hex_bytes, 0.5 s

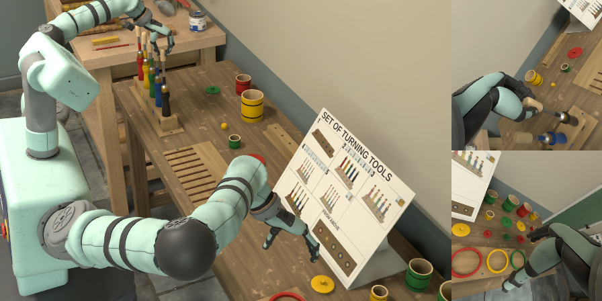R 131 881 878, 0 100 0, 96 0 -27, 81, tips 13 -10 103, 18 89 104, 3 90 105. L -205 851 1737, 0 100 0, -99 0 -17, 11, tips 11 -27 104, 20 -50 105, 5 -50 105. Base. Camera 1146, 0 58 81, 100 0 0

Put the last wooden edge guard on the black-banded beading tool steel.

800800800800800800000800800800800800800800800800805802858800800800FFF800800800800800800800800800800800800
